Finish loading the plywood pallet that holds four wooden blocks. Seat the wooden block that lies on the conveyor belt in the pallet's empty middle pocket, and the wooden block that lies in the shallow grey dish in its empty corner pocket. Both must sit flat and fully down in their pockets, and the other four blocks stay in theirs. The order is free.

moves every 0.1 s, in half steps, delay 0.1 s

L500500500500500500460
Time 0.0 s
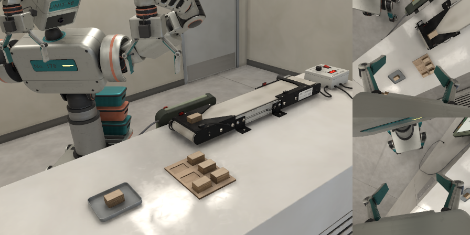C526 R353582557500600500598500480144e272539566 L476586507500600500598500480144e510554577

L507506504500502500460
L517516512500504500460
L535530522500512500460
L549544531500522500460
L557552537500534500460
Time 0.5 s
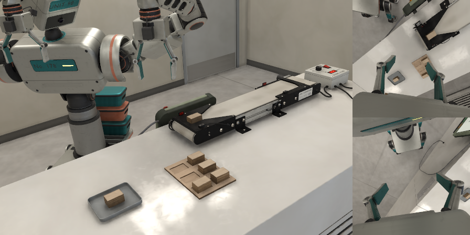C526 R353582557500600500598500480144e272539566 L480590510500600500597500475076e513558580

L560556540500544500474
L558556539501548499500e531546553
L558558539501550499500e525540556
L557560537501552499500
L555562539501552499500
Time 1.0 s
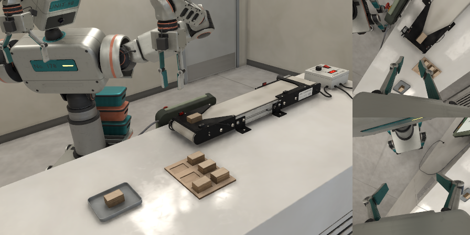C526 R353582557500600500598500480144e272539566 L491600517500600499586500448050e519567588

L555562539501552499500
L554564537501550499500
L553568536501546499500
L549576531501540499500
L540572525501528499500
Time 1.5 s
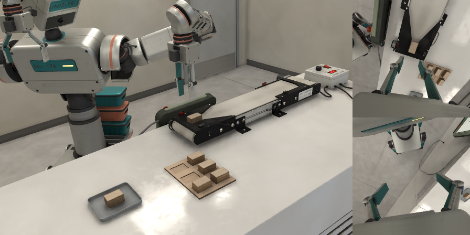C526 R353582557500600500598500480144e272539566 L502613524499600500563500422050e522574601

L526564519
L515542510
L505524506
hold
L500502500
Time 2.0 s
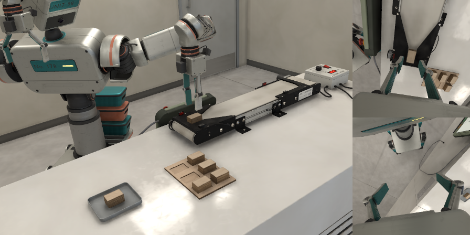C526 R353582557500600500598500480144e272539566 L506624527500600500555500417050e523576608

hold
hold
L500514500
L501530501
L501550501
L501562501
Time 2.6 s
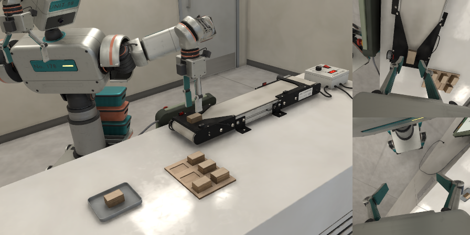C526 R353582557500600500598500480144e272539566 L506628527500600500555500417050e523577608

L500558500
L500548500
L500528500
L500514500
hold
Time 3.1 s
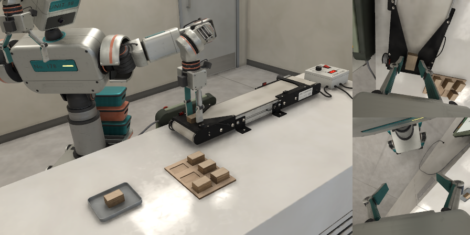C526 R353582557500600500598500480144e272539566 L507636527500600500555500417050e524579609

L500502500499500499460
L500500500500500500460
L500500500500500500460e503508500
L500500500500500500471
hold
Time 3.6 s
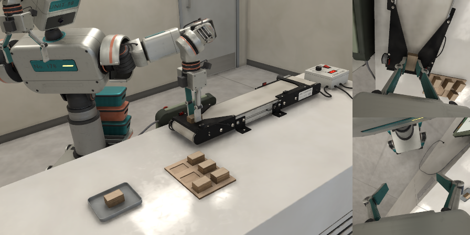C526 R353582557500600500598500480144e272539566 L507637527500600500555500417029e524579609

hold
hold
L500486500
L499470499
L499444490
L498430474
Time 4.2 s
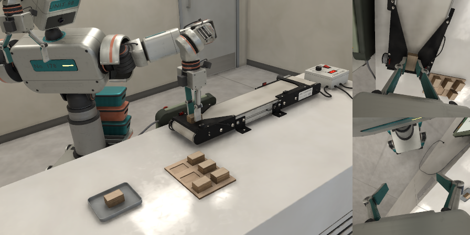C526 R354582557500600500598500480144e272539566 L507635527500600500555500417029e524580609

L493436440
L489454409
L487478408
L490494422e500538412
L493500443e499544432
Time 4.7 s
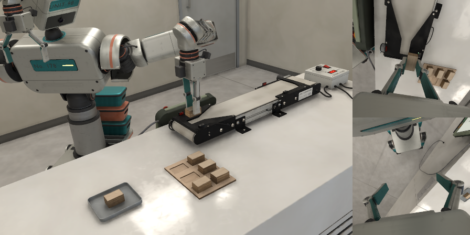C526 R353582557500600500598500480144e272538566 L505624516500600501555500416029e524580595

L495500450
L494502453
L496506455e493552440
L500506465e494530459
L500504470e494496476
